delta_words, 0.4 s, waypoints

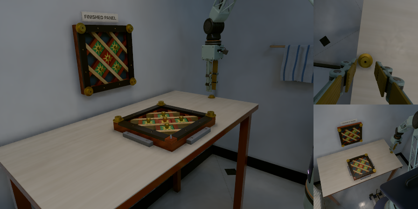R 317 290 1287, 0 100 0, -66 0 -75, 46. Base. Camera 359, -1 29 96, 100 3 0

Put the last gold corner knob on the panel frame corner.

R right 2 down 38 near 1 tipaway 0 B500500500
